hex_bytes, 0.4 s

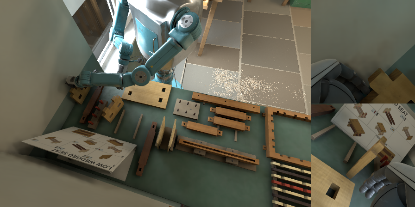R -242 793 536, -4 100 -7, -46 -8 -88, 60, tips 15 9 125, 21 84 126, 4 84 125. L -525 751 496, -29 95 8, 92 30 -26, 33, tips 15 -22 125, 21 -71 126, 4 -69 125. Base. Camera 860, -4 90 44, 100 5 0

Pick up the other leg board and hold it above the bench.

8008008008008008005EA8008008008008008008008008007FE87498480E7FE800A308008008008008008007F47E2809800800800
